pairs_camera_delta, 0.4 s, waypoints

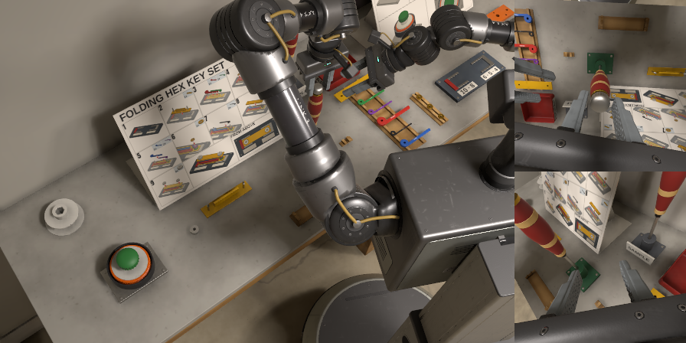R 235 -231 1468, -76 34 56, -1 -86 51, 55. L 145 -202 1346, 0 51 86, -90 37 -23, 35. Camera 1359, 0 -51 -86

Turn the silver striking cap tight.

R: position x=+0 y=+0 z=+0 | L: position x=+0 y=+0 z=+1 rotation rx=+0.0 ry=-3.4 rz=-5.7 grip=+1
